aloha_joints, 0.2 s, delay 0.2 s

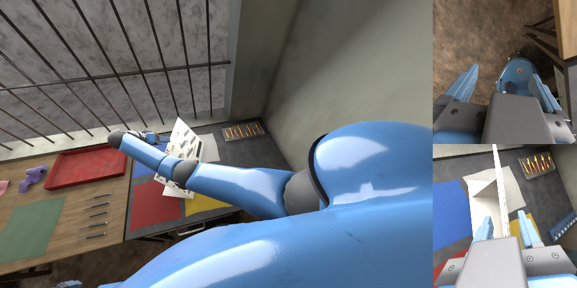R joints -38 51 47 -43 -106 49, 629 32 1140, 27 -63 -73, -42 -76 50, 47. L joints 73 0 108 0 -108 -28, 180 550 973, 0 0 -100, 71 -71 0, 94. Torso joints 834. Base. Head -25 54. Camera 97 -30 1750, 53 -24 -81, -41 -91 0
[1.280, -0.004, 1.883, -0.003, -1.881, -0.496, 1.00, -0.672, 0.886, 0.817, -0.759, -1.851, 0.853, 0.50, 0.834, 0.000, 0.000, 0.000, -0.428, 0.947]

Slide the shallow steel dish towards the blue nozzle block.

[1.278, -0.006, 1.887, -0.003, -1.882, -0.495, 1.00, -0.613, 0.838, 1.020, -0.717, -1.942, 0.867, 0.40, 0.834, 0.000, 0.000, 0.000, -0.428, 0.947]
